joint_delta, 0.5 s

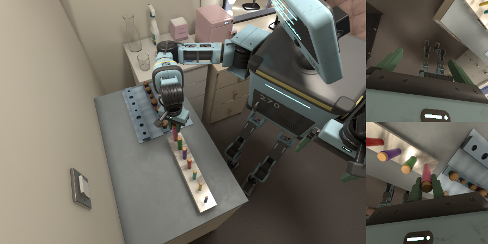R joints 108 56 -75 112 90 -100 36, 461 -282 137, 0 0 -100, 33 -94 0, 22. L joints 147 43 -83 114 125 -106 77, 362 180 343, 0 0 -100, 0 -100 0, 110. Torso joints 431. Base. Camera 758 58 818, -41 -40 -82, -69 73 -1

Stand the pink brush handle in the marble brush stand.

R468503489505470529498478 B500500500
